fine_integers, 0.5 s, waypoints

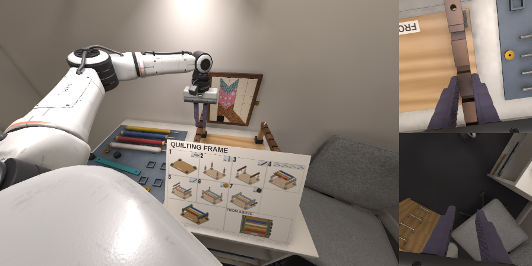R 320 -360 324, 0 0 -100, 61 79 0, 34. L 519 371 188, 0 0 -100, -51 86 0, 21. Base. Head 40 40. Camera 135 55 552, 58 49 -64, 64 -76 0
32032,-36021,32386,10198,29684,64,3423,51870,37106,18778,-8374,30251,-9,2135,0,0,0,7005,6996

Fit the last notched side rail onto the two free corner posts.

32031,-36037,32372,10329,29650,29,3423,51856,37106,17868,-8381,30243,-11,16,2,2,1,6999,6996
